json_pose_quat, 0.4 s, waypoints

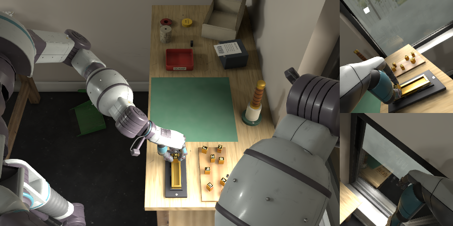R 756 -277 590, 0 0 -100, 100 0 0, 119, tips 21 -14 152, 30 130 154, 6 130 155. L 499 95 64, 14 -3 -99, -99 9 -14, 4, tips 22 -41 153, 24 -75 154, 9 -56 78. Base. Camera 344 -610 1244, 12 61 -78, 98 -18 1
{"right": {"position": [0.756, -0.277, 0.590], "rotation": [0.000, 0.707, 0.708, -0.001], "gripper": 0.119, "thumb": [0.021, -0.014, 0.152], "index": [0.030, 0.130, 0.154], "middle": [0.006, 0.130, 0.155]}, "left": {"position": [0.499, 0.095, 0.064], "rotation": [0.040, -0.671, 0.738, -0.057], "gripper": 0.004, "thumb": [0.022, -0.041, 0.153], "index": [0.024, -0.075, 0.154], "middle": [0.009, -0.056, 0.078]}, "base": [0.000, 0.000, 0.000]}

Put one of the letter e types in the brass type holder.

{"left": {"position": [0.498, 0.097, 0.059], "rotation": [0.028, -0.672, 0.739, -0.041], "gripper": 0.000, "thumb": [0.026, -0.062, 0.146], "index": [0.028, -0.054, 0.147]}}
